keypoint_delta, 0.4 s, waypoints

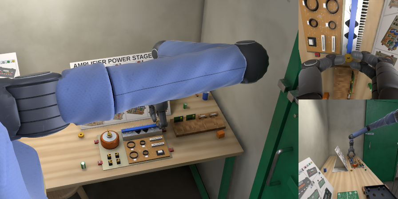R 36 1121 1152, 0 100 0, -27 0 96, 12, tips 0 -19 159, 15 16 161, -15 15 161. Base. Camera 1180, 0 65 76, 100 1 0

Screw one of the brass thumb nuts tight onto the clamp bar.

R499500500489500511513500489t500515491i500486492m500488492 B500500500
